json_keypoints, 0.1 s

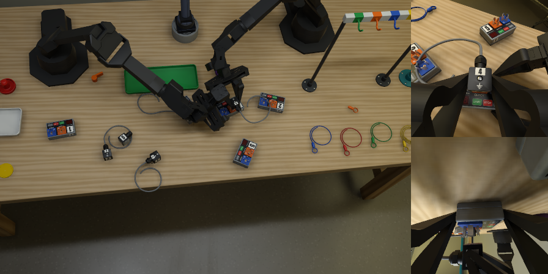R 356 71 20, -24 68 -69, -94 -33 1, 63. L 354 107 65, 61 22 -76, 33 -94 0, 27. Camera 1023 -213 1412, -38 14 -92, 19 98 7
{"right": {"points": [385.2, -10.5, 102.5, 395.3, 85.3, 19.6, 316.5, 57.7, 20.2]}, "left": {"points": [281.1, 80.7, 156.6, 361.8, 84.3, 64.8, 346.4, 128.8, 65.0]}}

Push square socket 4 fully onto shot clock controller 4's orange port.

{"right": {"points": [385.4, -12.2, 105.2, 398.3, 83.5, 22.0, 316.8, 56.2, 22.4]}, "left": {"points": [281.2, 80.4, 155.9, 361.3, 85.0, 64.1, 347.8, 125.5, 64.3]}}
